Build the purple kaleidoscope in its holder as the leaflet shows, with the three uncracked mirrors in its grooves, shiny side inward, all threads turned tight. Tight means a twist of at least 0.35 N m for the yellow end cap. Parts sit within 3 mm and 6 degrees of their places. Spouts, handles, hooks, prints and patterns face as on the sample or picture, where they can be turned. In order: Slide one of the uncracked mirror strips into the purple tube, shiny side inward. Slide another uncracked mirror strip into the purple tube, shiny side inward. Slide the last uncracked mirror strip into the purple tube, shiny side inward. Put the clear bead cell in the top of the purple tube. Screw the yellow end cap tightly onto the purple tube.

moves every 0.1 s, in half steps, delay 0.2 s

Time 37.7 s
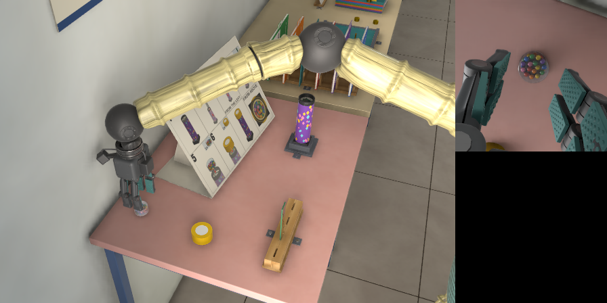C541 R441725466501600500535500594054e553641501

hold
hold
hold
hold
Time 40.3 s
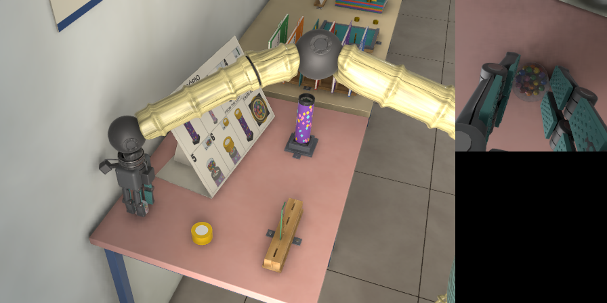C541 R441734467500600500535500594035e552645502

R519432495500506500500e518460513
R543422490500514500500e533438523
R566422485501520498500e546426533
R578422480501524498500e552422534
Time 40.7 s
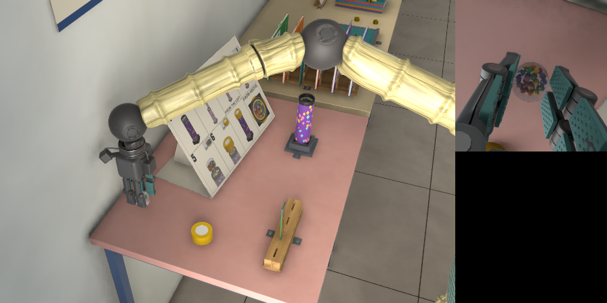C541 R444723466500600500538500593035e554639503

R581424480498526499500
R582426478498528499500
R584426479499528497500e558428524
R586426483499526497500e559434525
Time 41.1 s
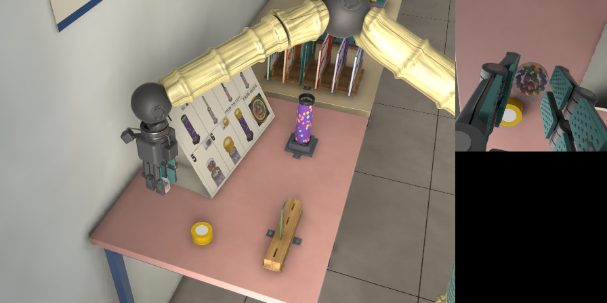C541 R460706462499600500554501584035e565622510

R587430493499528497500e566436526
R591438511499528497500e573442533
R593446526499528497500e580448541
R593460547499528497500e586460552
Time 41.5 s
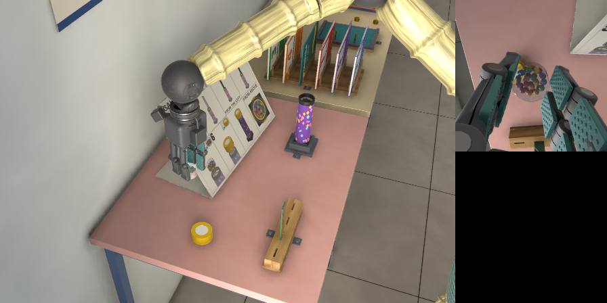C541 R479691459499600500570500572035e579607515

R589474563499526497500e587472557
R582488575499524497500e585484561
R578496582501522498500e585492561
R576498585501520498500e585500561
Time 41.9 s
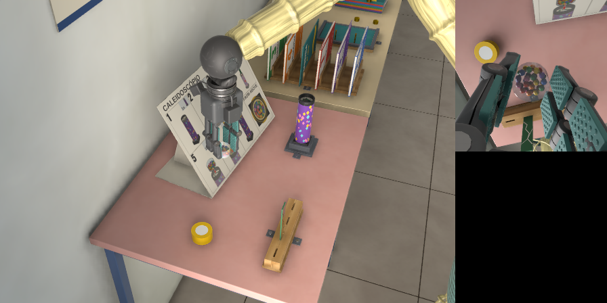C541 R498684470499600500582501557035e597598526

R575498587501520498500e587504557
R572500588501520498500e588508555
R573500586501520498500e589512554
R575500587501520498500e592516553
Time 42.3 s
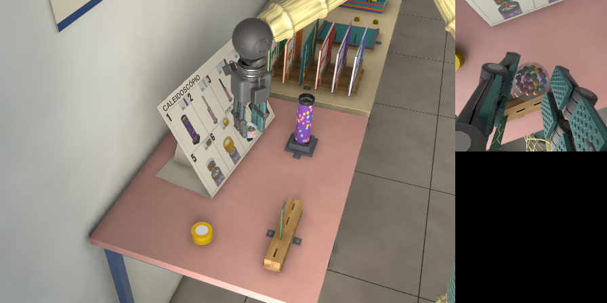C541 R514683487499600500590501544035e616597539

R575500587501522498500e594522549
R575500587501522498500e595528548
R573500586501520498500e594532545
R573500586501520498500e595536543
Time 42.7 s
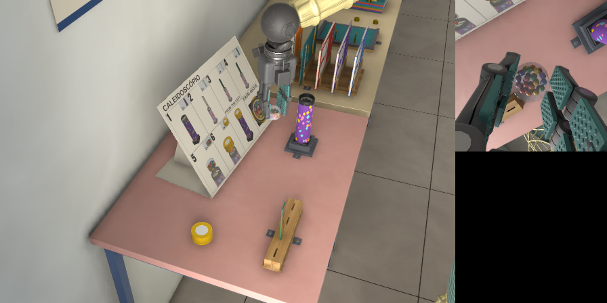C541 R530683506499600500596501529035e636601550

R573500586501520498500e593542539
R569502581501520498500e587544534
R560506572501516498500e575546529
R541516549501512498500
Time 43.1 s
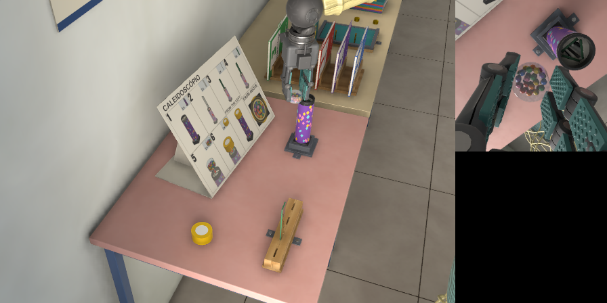C541 R546683523499600500599501515035e657609560

R523526527
R509522512501504498500
R502512504
hold
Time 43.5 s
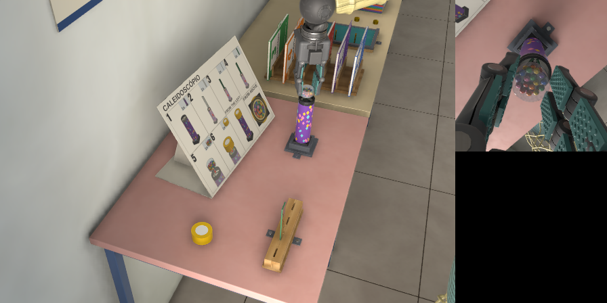C541 R554687532500600500600500508035e669618564

hold
hold
R501504498
R500510496
R500516496
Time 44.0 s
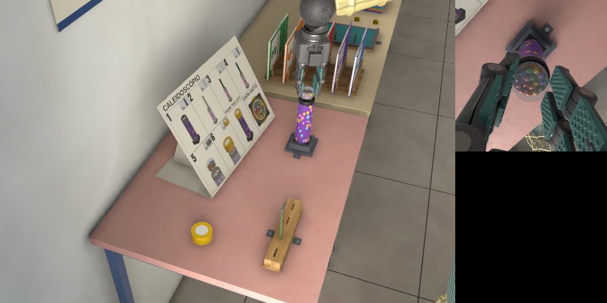C541 R554688533500600500600500507035e669618565

R499516497
R500512500
R500508500
hold
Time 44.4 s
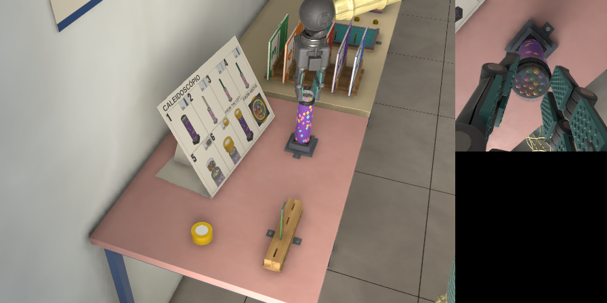C541 R554692532500600500600500507035e668618565

hold
hold
hold
R501500498500500500519
hold
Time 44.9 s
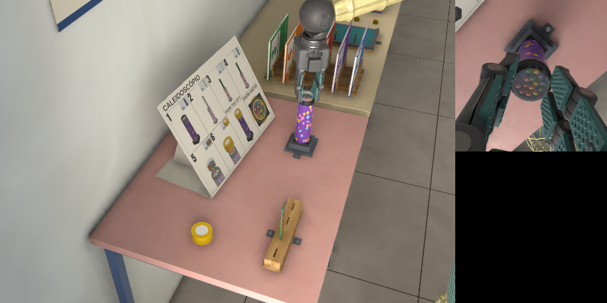C541 R554692532500600500600500507035e668619565

hold
hold
hold
hold
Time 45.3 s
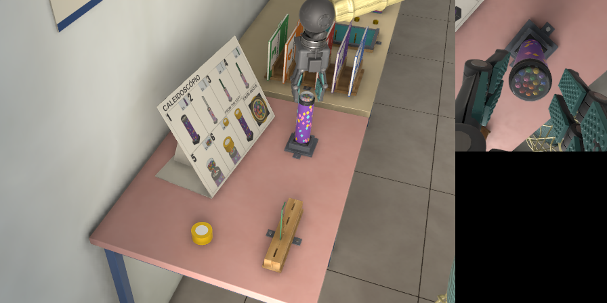C541 R554693532500600500600500507054e668619565

R499488497e500502500
R497476494500496500518e499494497
R482470476500486500500e478478490
R462470453500474500500e452462479
R442482428501460498500e425456473
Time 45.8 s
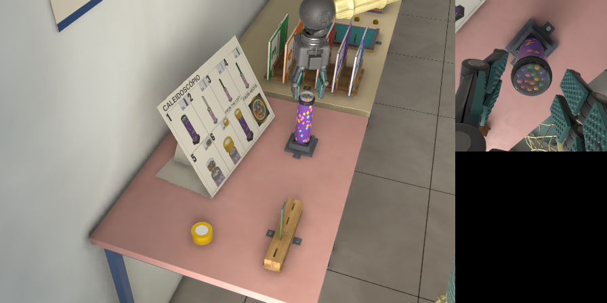C541 R553689532500600500600500510066e668619565

R432496414500450500500e408458468
R427508410500444500500e402464466
R428514408499440502500e399476467
R428522408499438502500e399486467
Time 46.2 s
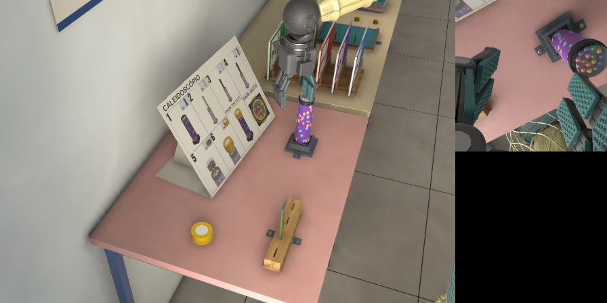C541 R543686519501600500594499535072e654610560

R429528411499436502500e397496466
R429534411499432502500e397504466
R430538413499430502500e397512466
R432542414499428502500e400520466
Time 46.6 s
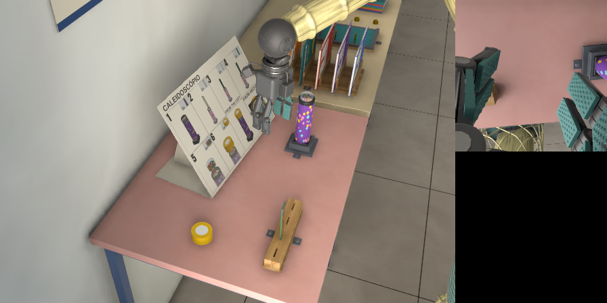C541 R527691500501600501569499573072e631606552

R433544415499428502500e402524462
R433544415500428500500e403528460
R433544415499428502500e405532457
R432546414499428502500e407536453
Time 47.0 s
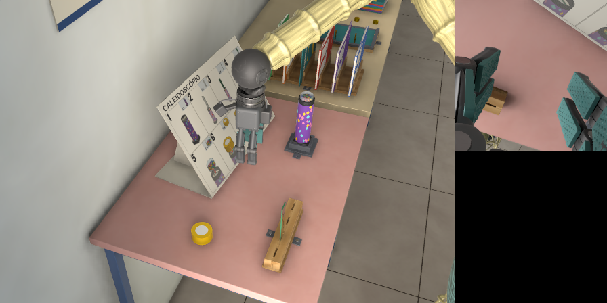C541 R512699481500600501523499597072e609609544

R432546417499428502500e410542453
R432544417499428502500e412544449
R434546418499430502500e416544445
R440550424499436502500e424548447
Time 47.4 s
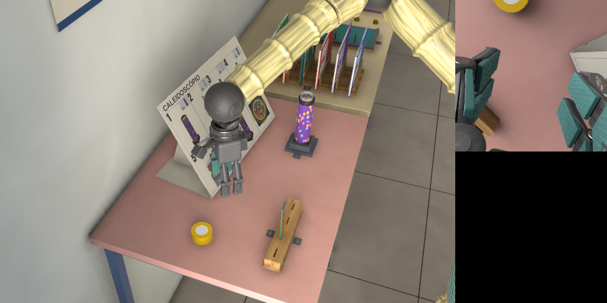C541 R496710461501600500463500593072e588616534

R449554436499446502500e436546454
R466550459499464502500e455540470
R483542481501482503500e476528486
R496528495501492503500
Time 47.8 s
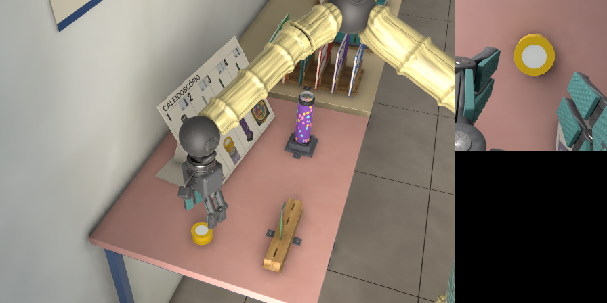C541 R485719447501600500430500571072e572626522

R498514499
R500506500500500500500
hold
hold
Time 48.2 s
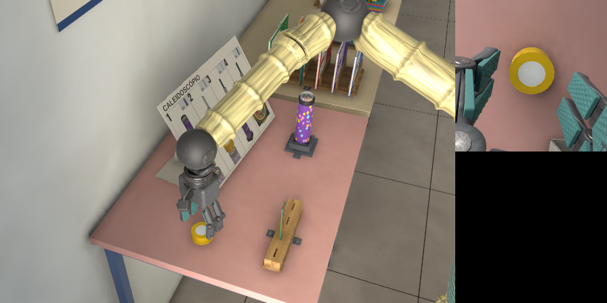C541 R483726445500600500424500565072e568630520

hold
R500506500
R497516501
R497528501
R499536502
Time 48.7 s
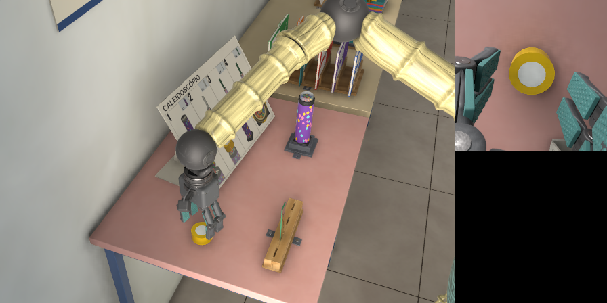C541 R483726445500600500424500565072e568630520

R500532500e494520503
R500524500
R500514500
R501508498
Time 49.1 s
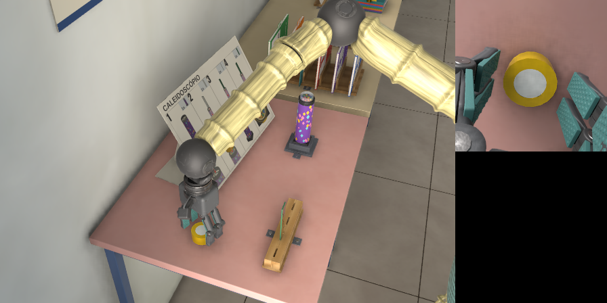C541 R482733445500600500424500565072e566634520

hold
hold
R500500500500500500471
hold
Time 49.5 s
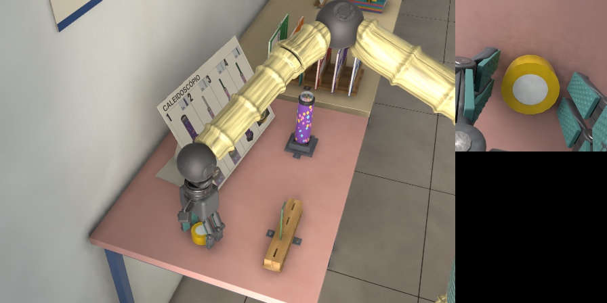C541 R482735445500600500424500565072e566635520

hold
hold
hold
hold
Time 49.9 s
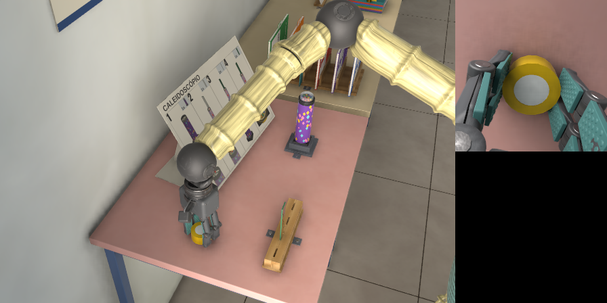C541 R482735445500600500424500565050e566635520

R500488500500500500493
R502474501
R508454507500494500500
R515438518500484500500e528474523
R532432541500464500500e547478548
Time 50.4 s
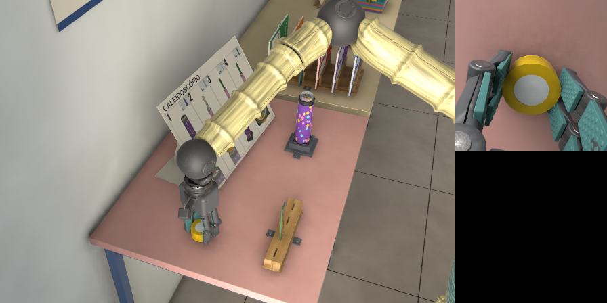C541 R483732445500600500424500565050e566633520

R549438563500446500500e562486568
R559442573498438499500e573492577
R561444574501436498500e575494573
R562446577501434498500e577498570
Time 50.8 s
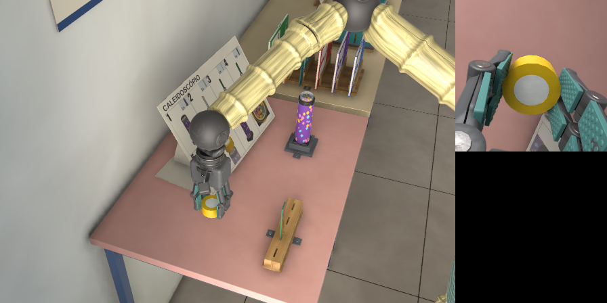C541 R491718455499600500408499539050e576629529

R560444576501434498500e581500567
R562446577501434498500e581504563
R562446577501434498500e583506560
R563446575501434498500e584508555
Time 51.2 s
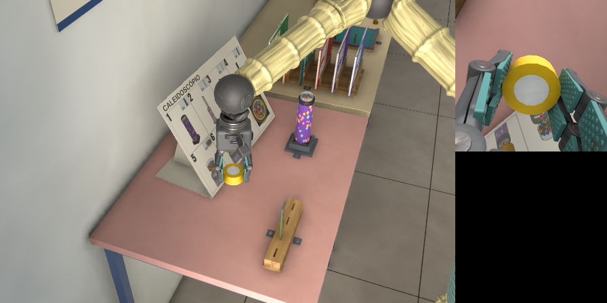C541 R502708470499600500400499497050e593628545

R563446575501434498500e582510550
R562446577501434498500e583514548
R562448577501434498500e585516544
R564452578501434498500e584522542
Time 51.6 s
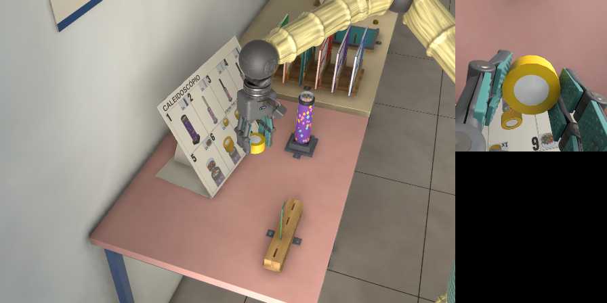C541 R517695488499600500416499445050e612630557

R564456581501436498500e585528540
R565464584501438498500
R567472585501440498500
R568482586501444498500
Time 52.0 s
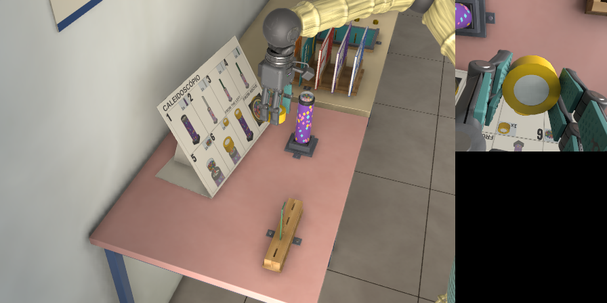C541 R531685505499600500451499413050e631635567

R568492586501448498500e588546528
R564500581501452498500e581550524
R558508572501458498500
R539516548501470498500
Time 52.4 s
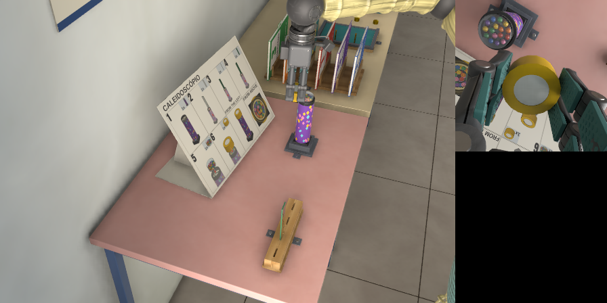C541 R546682523499600500490499401050e651643573

R522522526503482499500
R507522511
R502514504501498498504
hold
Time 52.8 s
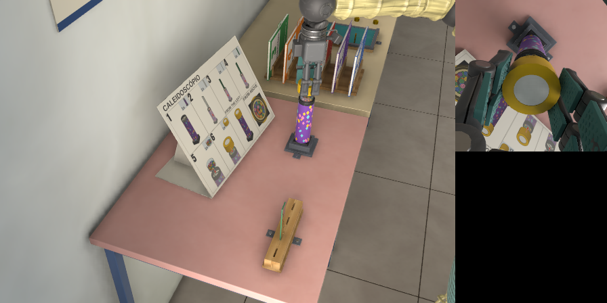C541 R553686532500600500509500400050e662650576

hold
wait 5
R500498496
hold
hold
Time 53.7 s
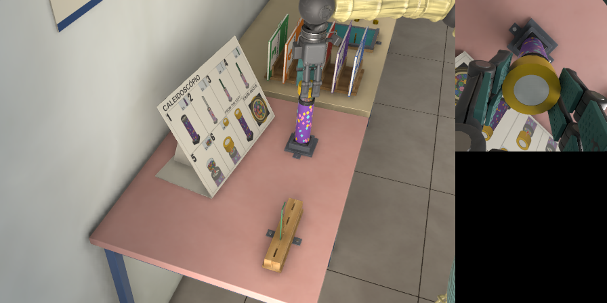C541 R554687533500600500509500400050e663651576

hold
R501506498
R499512497
R499514497
R500514500
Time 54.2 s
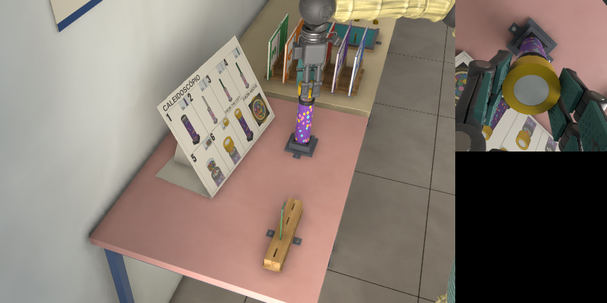C541 R554687532500600500510500400050e663651576

R500514500
R500512500
R501510498
R501508498
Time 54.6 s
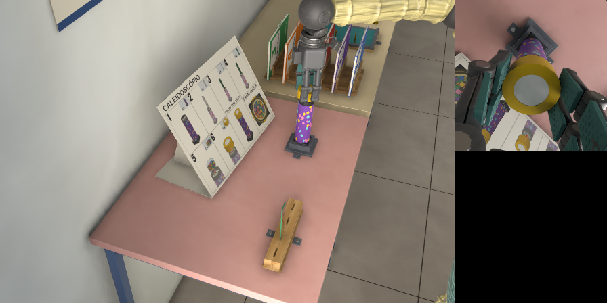C541 R554691532500600500510500400050e663652576

hold
hold
hold
R499504497499516502500
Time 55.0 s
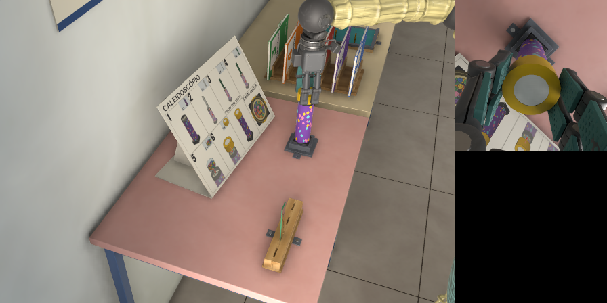C541 R554692532500600500510500400050e663652576

R499508497499536502500
R500508500500564500500
R500506500500588500500e500502500
R500506500500602500500
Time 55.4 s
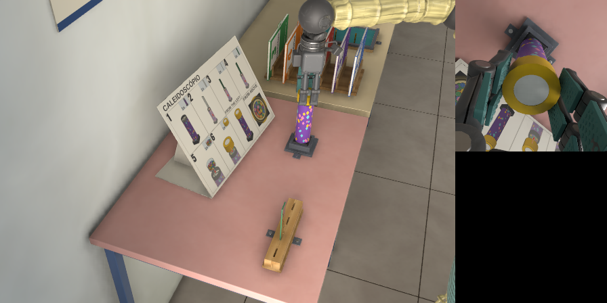C541 R554693532500600500497500400050e664652576

R500506500500606500500
R498506499500606500500e500498500
R498506499500606500500
R498506499500608500500
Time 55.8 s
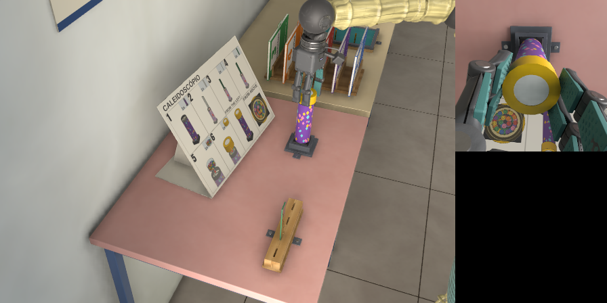C541 R554693532500600500433500426050e664652576

R501506498500608500500e498502499
R499506497500606500500
R498506499500606500500
R498506499499606502500
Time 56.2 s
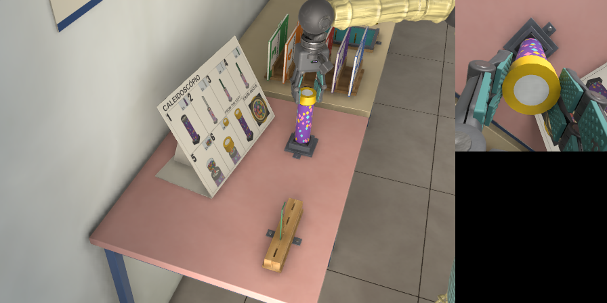C541 R554693532500600501400500495050e664651576

R498506499499608502500
R498506499499608502500e503498499
R498506499499608502500
R498506499499606502500e500504500
